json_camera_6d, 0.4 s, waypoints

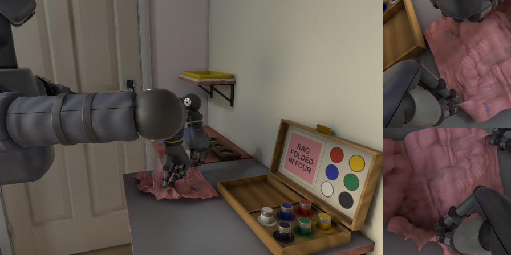R -78 178 842, -27 94 -20, 44 31 84, 0, tips 14 39 126, 25 49 125, 7 51 126, -10 43 56, -22 42 51. L 9 131 997, -11 87 47, -42 -47 78, 0, tips 14 -40 125, 25 -50 126, 6 -51 125, -10 -43 56, -22 -42 51. Base. Camera 1216, 0 -96 -26
{"right": {"position": [-0.078, 0.178, 0.842], "rotation": [-0.858, -0.136, 0.495, 0.439, 0.307, 0.844], "gripper": 0.000, "thumb": [0.014, 0.039, 0.126], "index": [0.025, 0.049, 0.125], "middle": [0.007, 0.051, 0.126], "ring": [-0.010, 0.043, 0.056], "little": [-0.022, 0.042, 0.051]}, "left": {"position": [0.009, 0.131, 0.997], "rotation": [-0.902, 0.114, -0.417, -0.419, -0.472, 0.776], "gripper": 0.000, "thumb": [0.014, -0.040, 0.125], "index": [0.025, -0.050, 0.126], "middle": [0.006, -0.051, 0.125], "ring": [-0.010, -0.043, 0.056], "little": [-0.022, -0.042, 0.051]}, "base": [0.000, 0.000, 0.000]}

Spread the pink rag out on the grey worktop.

{"right": {"position": [-0.076, 0.186, 0.848], "rotation": [-0.858, -0.133, 0.496, 0.445, 0.290, 0.848], "gripper": 0.000, "thumb": [0.016, 0.058, 0.119], "index": [0.022, 0.041, 0.122], "middle": [0.006, 0.041, 0.121], "ring": [-0.010, 0.043, 0.056], "little": [-0.021, 0.041, 0.051]}, "left": {"position": [0.009, 0.132, 1.002], "rotation": [-0.890, 0.121, -0.439, -0.449, -0.399, 0.800], "gripper": 0.000, "thumb": [0.016, -0.058, 0.119], "index": [0.022, -0.041, 0.123], "middle": [0.005, -0.044, 0.121], "ring": [-0.010, -0.042, 0.056], "little": [-0.022, -0.042, 0.051]}, "base": [0.000, 0.000, 0.000]}
